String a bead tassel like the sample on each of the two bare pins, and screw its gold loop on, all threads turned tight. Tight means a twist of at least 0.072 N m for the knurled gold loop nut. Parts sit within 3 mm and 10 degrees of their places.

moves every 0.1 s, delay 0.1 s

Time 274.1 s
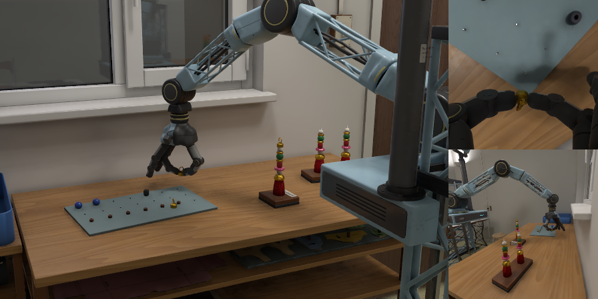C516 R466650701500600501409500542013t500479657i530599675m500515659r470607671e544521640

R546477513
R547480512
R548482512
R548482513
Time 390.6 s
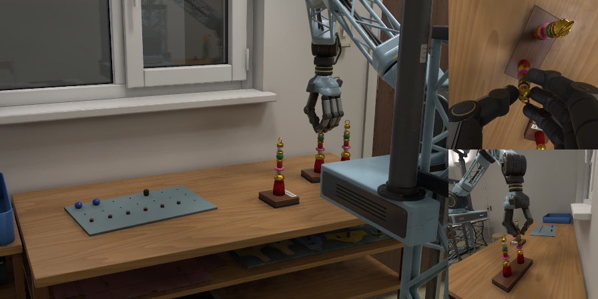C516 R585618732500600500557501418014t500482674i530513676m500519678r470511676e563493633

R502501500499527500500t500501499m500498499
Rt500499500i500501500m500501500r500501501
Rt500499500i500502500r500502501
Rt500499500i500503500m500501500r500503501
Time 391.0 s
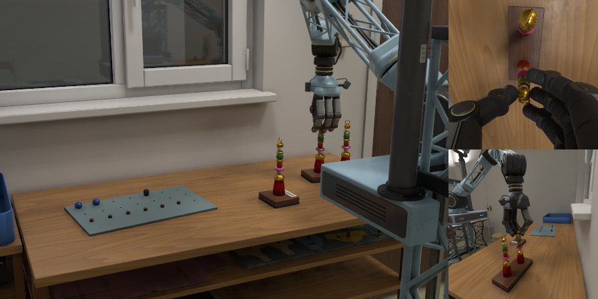C516 R585619732500600500527500404017t500480675i530513676m500520678r470511676e559497633

Rt500499500m500501500
Rt500497500i500504500m500503500r500504500
Rt500493500i500507501m500504500r500508500
Rt500492501i500508502r500510501
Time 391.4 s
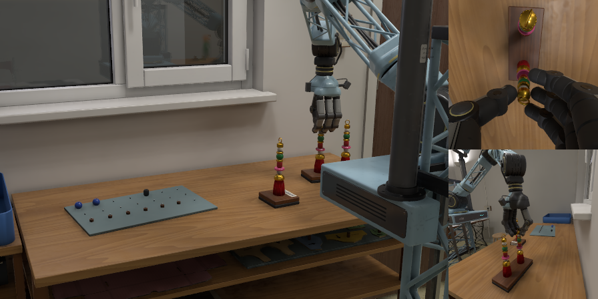C516 R585619732500600500528500404021t500478675i530517676m500522678r470514677e559497633

Rt500495501
Rt500499501i500504501r500505501
hold
Rr500502500
R500499500i500501500
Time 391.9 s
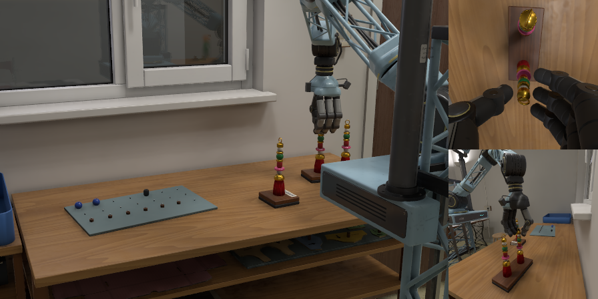C516 R585619732500600500528500404028t500473676i530524678m500525678r470524678e559497633

Rr500501500
hold
hold
R500492500t500496500i500504500m500504500r500504500
R500483500t500493500i500507500m500507500r500507500
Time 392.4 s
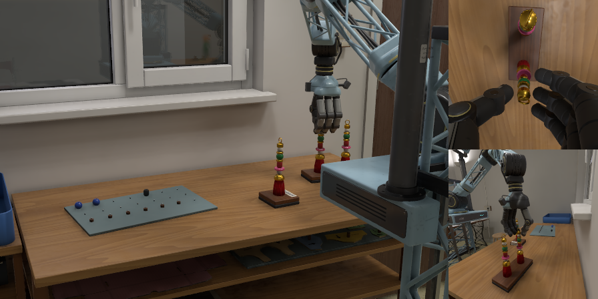C516 R585618732500600500528500404028t500473676i530525678m500525678r470525678e559497633

R500474499t500490500i500510500m500510500r500510500
R500467500t500488500i500511500m500511500r500511500
R500459500t500490500i500510500m500510500r500510500e502487487
R500456500t500493500
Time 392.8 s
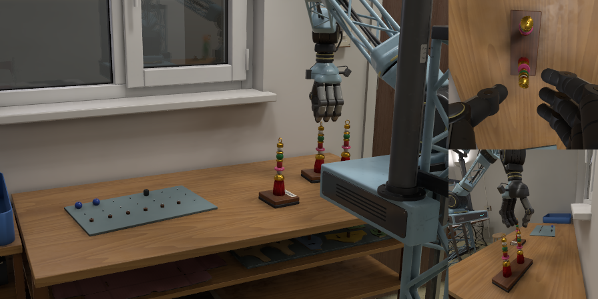C516 R585606732500600500528500404050t500463676i530536678m500536678r470536678e560492629

R499460500
R500466500
R501475500
R500483500
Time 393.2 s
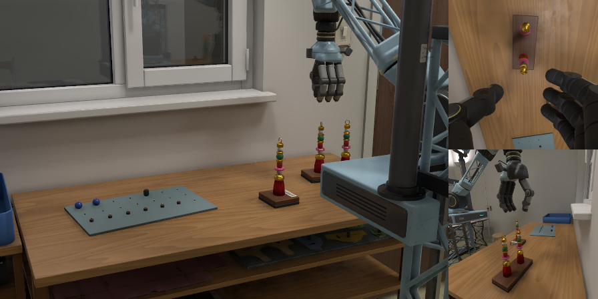C516 R585589732500600500528500404059t500458676i530540678m500540678r470540678e562487624

R500492500
hold
hold
hold
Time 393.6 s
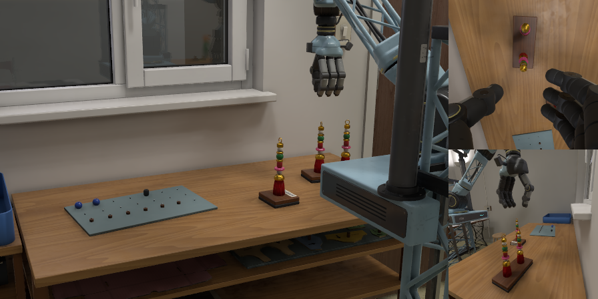C516 R585586732500600500527500404059t500458676i530541678m500541678r470541678e563485623

hold
hold
hold
hold
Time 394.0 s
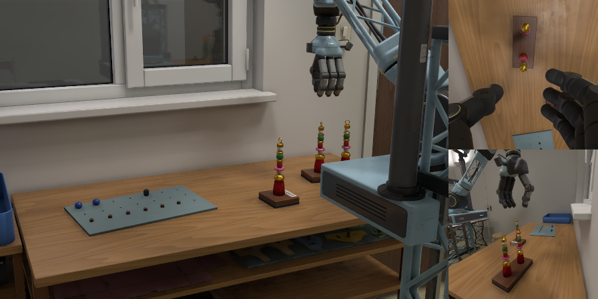C516 R585586732500600500528500404059t500458676i530541678m500541678r470541678e563485623

hold
hold
hold
hold
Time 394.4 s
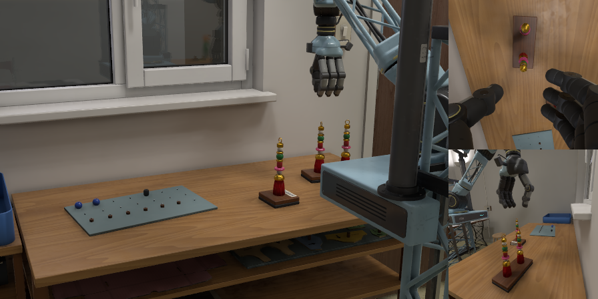C516 R585586732500600500528500404059t500458676i530541678m500541678r470541678e563485623

done
